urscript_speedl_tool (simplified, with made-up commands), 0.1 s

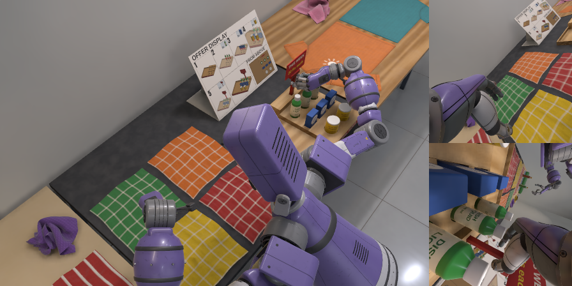R 297 1114 1254, -72 33 61, -61 10 -78, 19, tips 15 23 124, 15 70 125, 6 44 74, -10 40 66. L -190 1032 584, 0 100 0, 45 0 -89, 62, tips 15 -8 124, 24 -85 125, 6 -86 126, -10 -40 66. Base. Camera 1256, -2 77 64, 100 3 0

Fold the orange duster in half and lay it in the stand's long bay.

right: speedl(in_tool([-0.003, 0.005, -0.036, 0.00, 0.00, 0.00]), a=5)
right: rq_move(205)
right: set_thumb([0.000, 0.000, 0.000])
right: set_index([0.000, 0.000, 0.000])
right: set_middle([0.000, 0.000, 0.000])
right: set_ring([0.000, 0.000, 0.000])
left: speedl(in_tool([0.000, 0.000, 0.000, 0.00, 0.00, 0.00]), a=5)
left: rq_move(88)
left: set_thumb([0.000, 0.000, 0.000])
left: set_index([0.000, 0.000, 0.000])
left: set_middle([0.000, 0.000, 0.000])
left: set_ring([0.000, 0.000, 0.000])
set_base([0.000, 0.000, 0.00])
